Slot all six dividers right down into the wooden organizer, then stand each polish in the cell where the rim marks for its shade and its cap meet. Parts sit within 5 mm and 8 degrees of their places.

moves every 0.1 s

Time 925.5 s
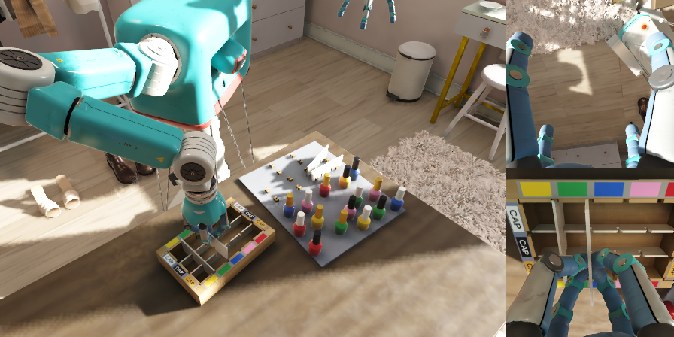C543 R476652369498600500600502501001t500493621i507500622m500508622r493500623e412569377 L583597519500600500467500406126t500573623i573500623m500427623r427500623e557556586

R501499501
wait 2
Rt500519486i469500474r532500471
hold
R500499500500501499500
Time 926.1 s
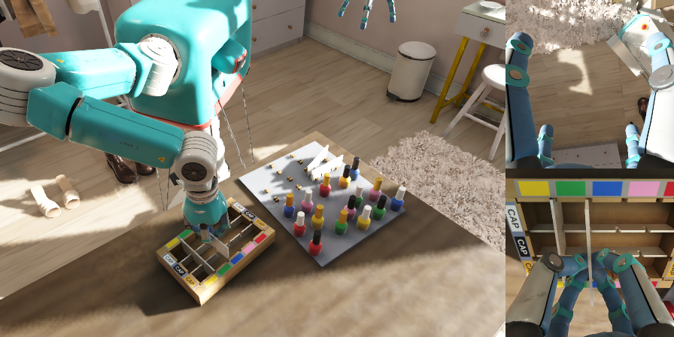C543 R477652369498600500600502501001t500493621i507500622m500508622r493500623e412569376 L583597519500600500467500406126t500573623i573500623m500427623r427500623e557556586

R499501500500503498500
R498503500499504497500
R498503500499503497500
R499503500
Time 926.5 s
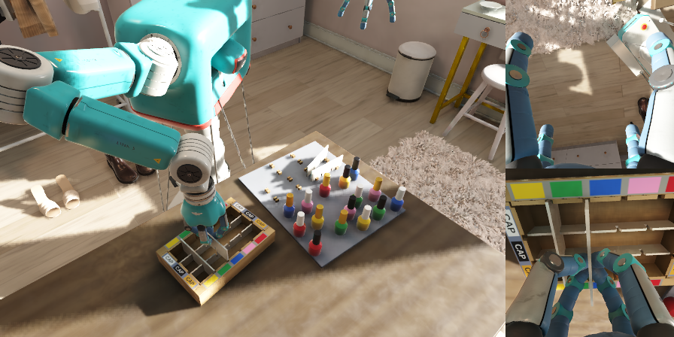C543 R476654369502600499600498496001t500493621i507500622m500508622r493500623e411568377 L583597519500600500467500406126t500573623i573500623m500427623r427500623e557556586

R500503500
R500503500
R499502500
hold
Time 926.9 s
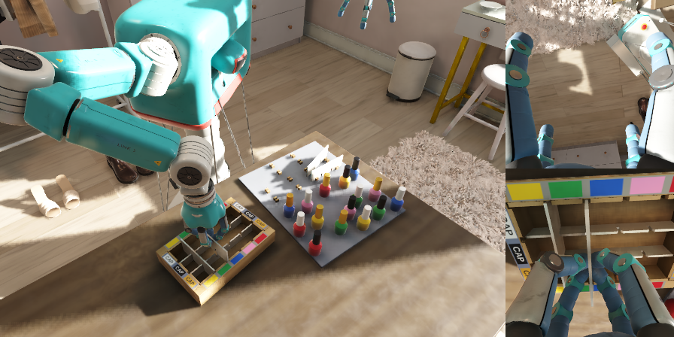C543 R476655369502600499600498496001t500493621i507500622m500508622r493500623e412569377 L583597519500600500467500406126t500573623i573500623m500427623r427500623e557556586

hold
hold
R500500500
R500502500
R500506500
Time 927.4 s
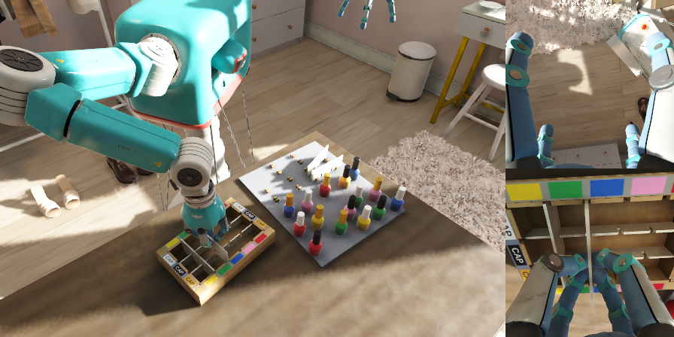C543 R476656369502600499600498496001t500493621i507500622m500508622r493500623e412569377 L583597519500600500467500406126t500573623i573500623m500427623r427500623e557556586

R500510500
R500511500
R500512501
R500512500
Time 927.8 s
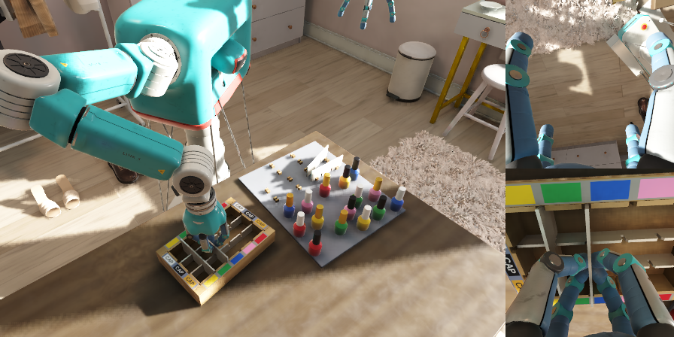C543 R476661369502600499600498496001t500493621i507500622m500508622r493500623e414570375 L583597519500600500467500406126t500573623i573500623m500427623r427500623e557556586

R500511500
R500510500
R499511501
R500512500501500501500t500520485i469500473
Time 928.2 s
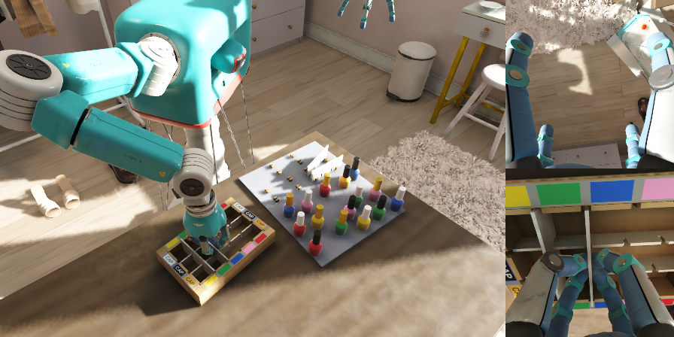C543 R476662369503600498600497496001t500493621i507500622m500508621r493500623e415570375 L582597520500600500467500406126t500573623i573500623m500427623r427500623e557556586

hold
R499507500
R499503500
R500501500
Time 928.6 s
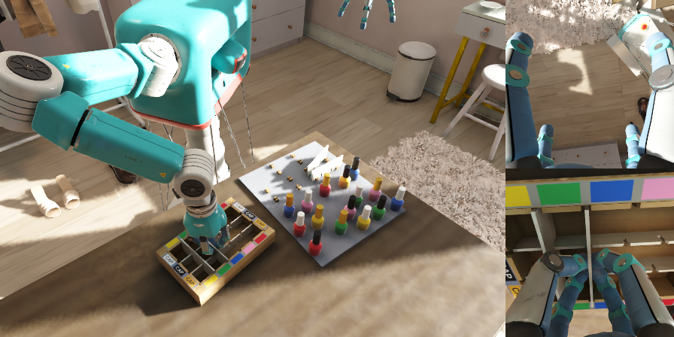C543 R476662369502600499600498496001t500493621i507500622m500508622r493500623e415570375 L583598519500600500467500406126t500573623i573500623m500427623r427500623e557557586

R500500500
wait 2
Rt500516489i475500481m500476482r526500480
Rt500506497i491500495m500491495r510500495
Rt500499500i501500500m500501500r499500500
Rt500498500i502500500m500502500r498500500
Rt500497500i503500500m500503500r497500500
Rt500497500i503500500m500504500r496500500
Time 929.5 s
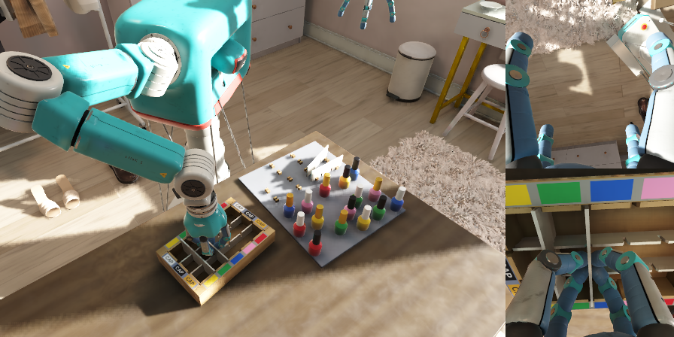C543 R477662369502600500600498496006t500490622i510500622m500510622r491500623e415570375 L583597519500600500467500406126t500573623i573500623m500427623r427500623e557556586

Rt500497500i503500500r496500500
Rt500497500i503500500m500504500r496500500
Rt500497500m500502500
Ri501500500m500499500r499500500
R499497501t500499500m500499500
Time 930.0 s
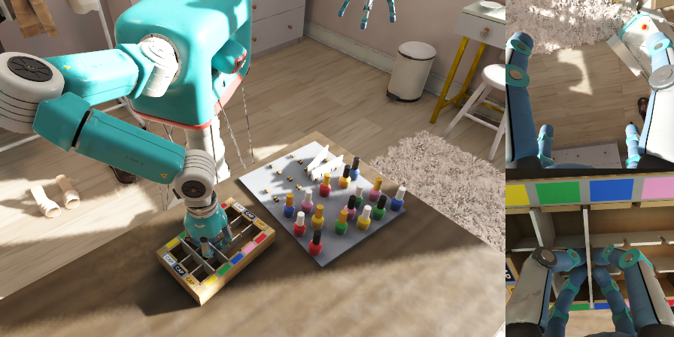C543 R477662369502600500600498496013t500487621i513500622m500514622r487500622e415570375 L583597519500600500467500406126t500573623i573500623m500427623r427500623e557556586

R499492500i501500500m500500501r498500500
R501484501500501500500t500499501i502500501m500502501
R506474507500505500500r497500501
R512467514500510500500t500498502i502500501
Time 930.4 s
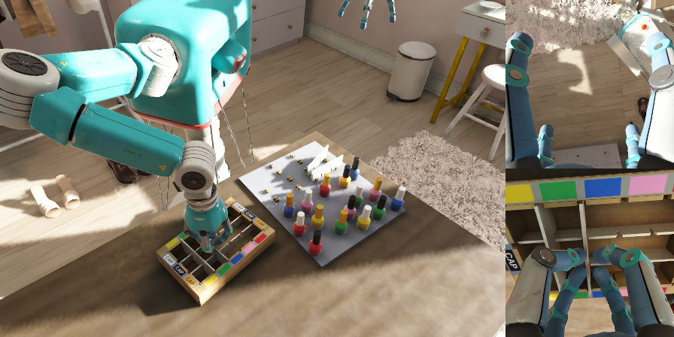C543 R478656370502600500600498493015t500486622i514500623m500514622r486500623e413569376 L583597519500600500467501406126t500573623i573500623m500427623r427500623e557556586

R524471528500516500500t500499501
R536480540501522500500
R542490547501525500500i501500500
R543496548501526501500m500501501
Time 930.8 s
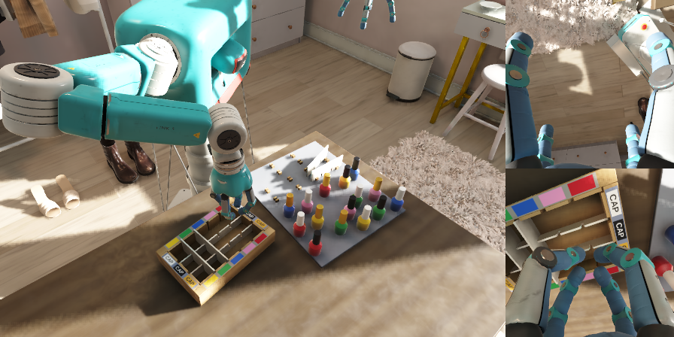C543 R492647384501600499593498464017t500485623i515500623m500515623r484500623e424573371 L583597519500600500467501406126t500573623i573500623m500427623r427500623e557556586

R543499549501525501500
R543499549501525500500e566517492
R543499548500526500500
R543498548500526500500
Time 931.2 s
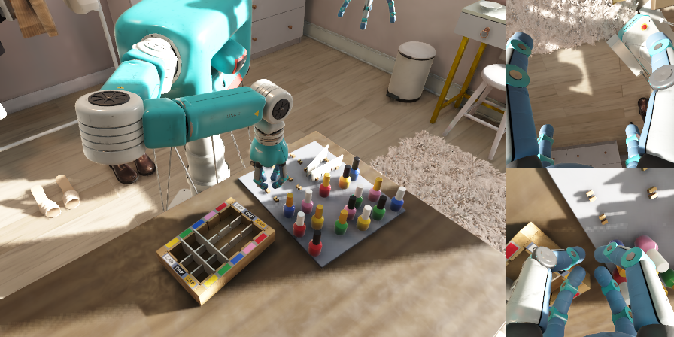C543 R512648405500600499574499432018t500485623i516500623m500516624r484500623e453581366 L583597519500600500467501406126t500573623i573500623m500427623r427500623e557557586

R543499549501525500500
R543499549501525500500
R543500549500526500500
R541502548500525500500
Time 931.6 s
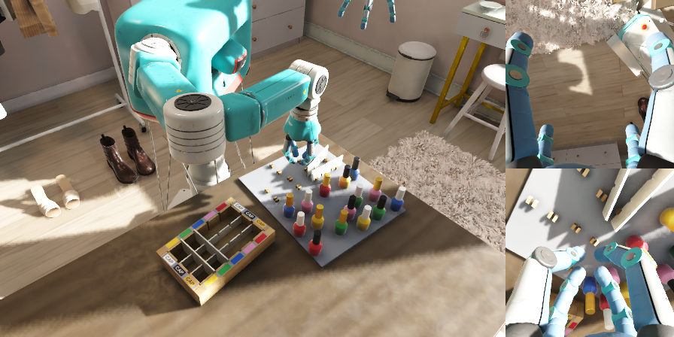C543 R531648425500600499543499410018t500485623i516500623m500516624r484500623e482587375 L583597519500600500467501406126t500573623i573500623m500427623r427500623e557557586

R536508544501523500500e548508533
R530515536501520500500
R518517521500514499500
R506516508500507499500 L499499500
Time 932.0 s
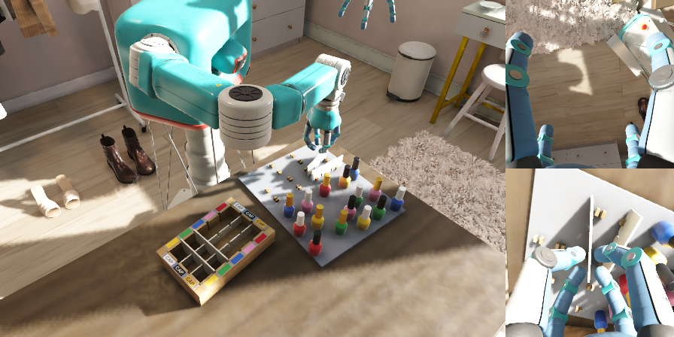C543 R545654440499600499516499401018t500485623i516500623m500516624r484500623e499591386 L583598519500600500467500406126t500573623i573500623m500427623r427500623e557556586

R500509502
hold
hold
hold
hold
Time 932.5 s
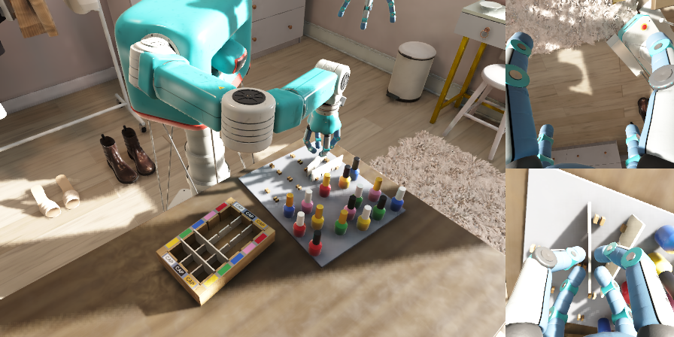C543 R545656440500600499514499401018t500485623i516500623m500516624r484500623e499592387 L583597519500600500467500406126t500573623i573500623m500427623r427500623e557556586

hold
R499498500
R498498499
hold
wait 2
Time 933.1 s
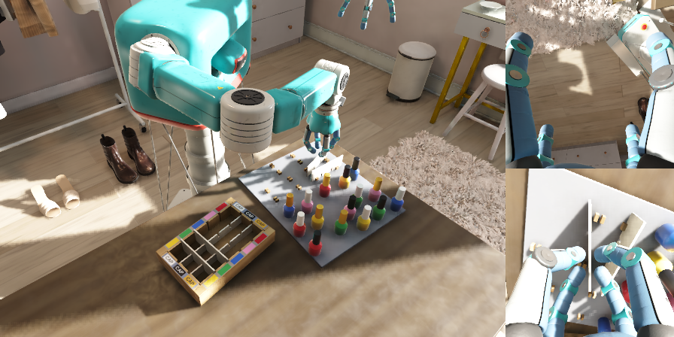C543 R545656440500600499514500401018t500485623i516500623m500516624r484500623e499592386 L583598519500600500467500406126t500573623i573500623m500427623r427500623e557556586

R499503500
R499507500
R499509500
R500508500
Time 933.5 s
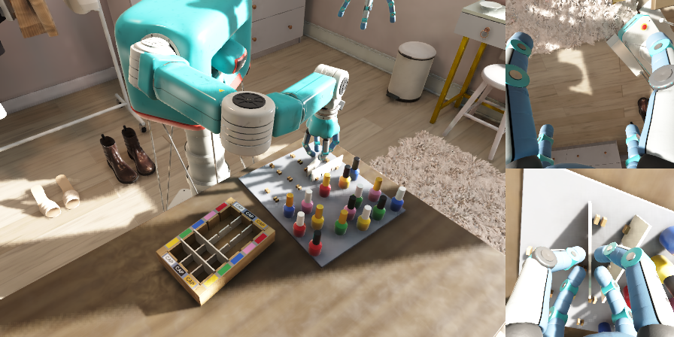C543 R545660440499600499514500401018t500485623i516500623m500516624r484500623e499594386 L583598519500600500467500406126t500573623i573500623m500427623r427500623e557556586

R500508500
R499507501
R499504501
hold
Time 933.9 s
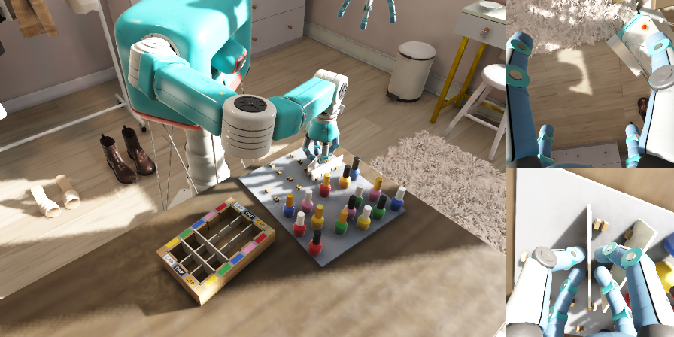C543 R545662440500600499514500401018t500485623i516500623m500516624r484500623e499596387 L583598519500600500467500406126t500573623i573500623m500427623r427500623e557556586

R499499500
hold
Rt500504500i496500500m500495500r505500500
Rt500505500i495500500m500494500
Rt500505500m500494500r506500500
Rt500505500i495500500m500493499r506500499
